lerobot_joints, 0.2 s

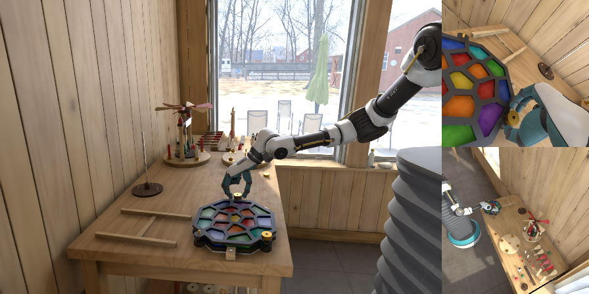R joints -12 47 94 35 -45 17, 400 -494 51, 0 0 -100, 99 -15 0, 33, tips 15 23 124, 24 71 126, 6 71 125, -10 40 66, -21 40 59. Torso joints 461. Base. Camera 578 369 489, -13 -95 -29, -99 14 0
{"j1.pos": -12.1, "j2.pos": 46.8, "j3.pos": 94.3, "j4.pos": 35.5, "j5.pos": -44.8, "j6.pos": 16.9, "grip.pos": 34, "thumb_x.pos": 15.3, "thumb_y.pos": 23.3, "thumb_z.pos": 123.9, "index_x.pos": 24.2, "index_y.pos": 70.9, "index_z.pos": 125.5, "middle_x.pos": 6.3, "middle_y.pos": 71.0, "middle_z.pos": 125.2, "ring_x.pos": -9.8, "ring_y.pos": 40.1, "ring_z.pos": 66.3, "little_x.pos": -21.3, "little_y.pos": 39.6, "little_z.pos": 59.1, "t1.pos": 461.0, "forward.pos": 0.0, "left.pos": 0.0, "turn_left.pos": 0.0}

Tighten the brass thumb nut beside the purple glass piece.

{"j1.pos": -11.9, "j2.pos": 46.7, "j3.pos": 94.1, "j4.pos": 35.5, "j5.pos": -45.0, "j6.pos": 17.0, "grip.pos": 33, "thumb_x.pos": 15.4, "thumb_y.pos": 24.7, "thumb_z.pos": 124.4, "index_x.pos": 23.7, "index_y.pos": 67.9, "index_z.pos": 125.5, "middle_x.pos": 6.3, "middle_y.pos": 68.6, "middle_z.pos": 125.2, "ring_x.pos": -9.9, "ring_y.pos": 40.4, "ring_z.pos": 66.1, "little_x.pos": -21.0, "little_y.pos": 39.6, "little_z.pos": 59.3, "t1.pos": 461.0, "forward.pos": 0.0, "left.pos": 0.0, "turn_left.pos": 0.0}
